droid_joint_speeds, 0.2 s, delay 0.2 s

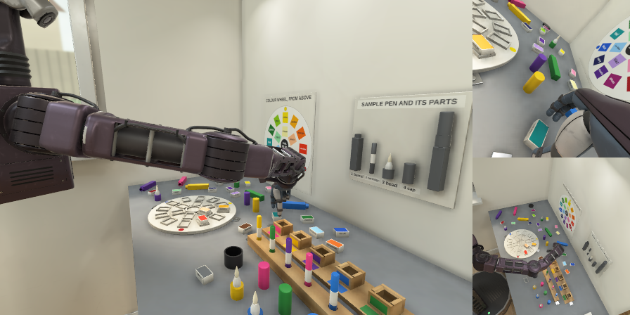R joints 72 51 -82 57 112 -52 -49, 598 -314 36, 0 0 -100, 73 68 0, 47, tips 12 10 105, 20 69 105, 5 70 105, -8 34 55, -18 33 50. Torso joints 619. Base. Camera -32 -690 349, 74 65 -19, 66 -75 -1

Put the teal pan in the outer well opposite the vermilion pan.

[-0.05, -0.03, 0.02, -0.05, 0.01, 0.02, -0.05, 0.56, 0.000, 0.016, 0.000, 0.000, -0.013, 0.000, 0.000, -0.013, 0.000, 0.000, 0.000, 0.000, 0.000, 0.000, 0.000, 0.000, 0.000, 0.000, 0.00]
